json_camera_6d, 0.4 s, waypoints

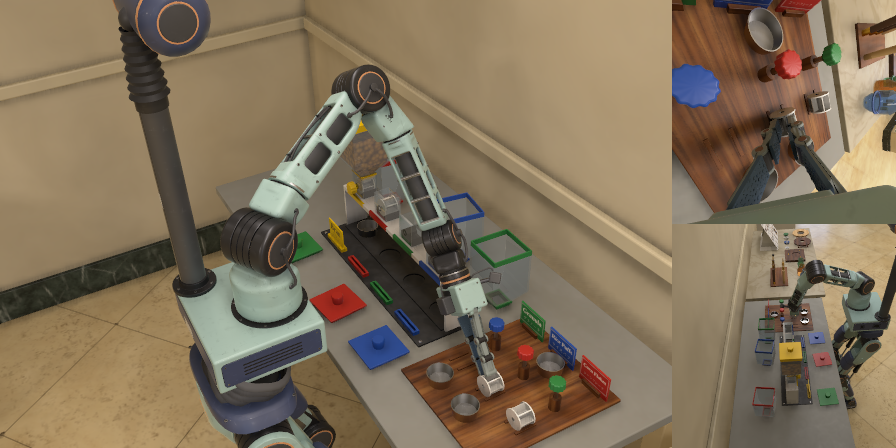R 311 295 1535, 32 95 -2, 29 -11 -95, 13. Base. Camera 1945, -8 -82 -57
{"arm": {"position": [0.311, 0.295, 1.535], "rotation": [0.902, -0.302, 0.307, 0.286, -0.113, -0.951], "gripper": 0.013}, "base": [0.000, 0.000, 0.000]}

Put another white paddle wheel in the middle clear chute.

{"arm": {"position": [0.313, 0.302, 1.534], "rotation": [0.902, -0.304, 0.308, 0.286, -0.114, -0.951], "gripper": 0.013}, "base": [0.000, 0.000, 0.000]}
